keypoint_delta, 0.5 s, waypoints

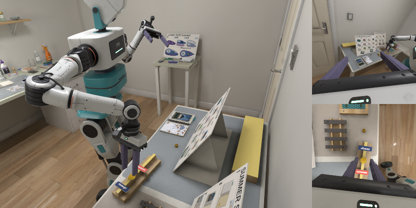R -143 609 564, -12 98 -16, -81 0 59, 46. L 7 288 1372, 37 35 -86, -79 -37 -49, 128. Base. Camera 704, -3 49 87, 100 6 0

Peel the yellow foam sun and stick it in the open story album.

R500540500 L500500499501499500500499500 B500500500
